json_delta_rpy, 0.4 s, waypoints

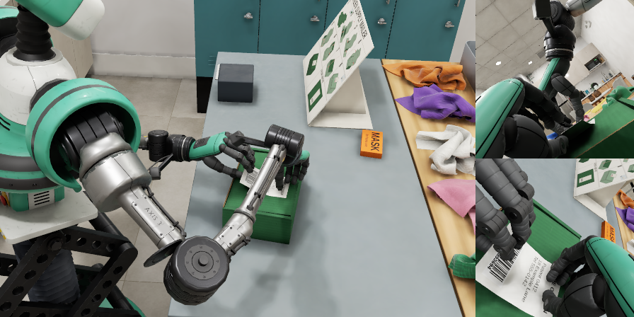R 464 -274 891, 1 0 -100, 79 62 1, 12, tips 16 36 121, 21 61 123, 4 65 123, -12 62 122, -27 65 109. L 407 -207 912, 53 -67 -52, -28 44 -85, 16, tips 14 -31 124, 21 -62 125, 5 -62 125, -13 -63 122, -27 -65 109. Base. Camera -246 -1012 1719, 49 63 -60, 80 -60 2

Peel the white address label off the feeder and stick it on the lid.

{"right": {"position": {"x": -1.3, "y": -1.3, "z": -13.5}, "rotation": {"roll": -0.1, "pitch": 1.0, "yaw": 0.0}, "grip": 0.28, "thumb": {"thumb_x": -1.0, "thumb_y": -9.9, "thumb_z": 2.8}, "index": {"index_x": 0.1, "index_y": 5.6, "index_z": 1.8}, "middle": {"middle_x": 0.0, "middle_y": 2.6, "middle_z": 1.8}, "ring": {"ring_x": 0.0, "ring_y": -0.1, "ring_z": 0.0}, "little": {"little_x": 0.0, "little_y": -0.2, "little_z": 0.0}}, "left": {"position": {"x": -2.3, "y": 3.1, "z": -1.0}, "rotation": {"roll": 0.0, "pitch": 0.2, "yaw": 0.0}, "thumb": {"thumb_x": 0.6, "thumb_y": 0.4, "thumb_z": 0.0}, "index": {"index_x": -0.5, "index_y": -0.8, "index_z": 0.0}, "middle": {"middle_x": 0.2, "middle_y": -0.1, "middle_z": 0.0}, "ring": {"ring_x": 0.1, "ring_y": 0.4, "ring_z": -0.3}}, "base": {"forward": 0.0, "left": -0.1, "turn_left": 0.0}}
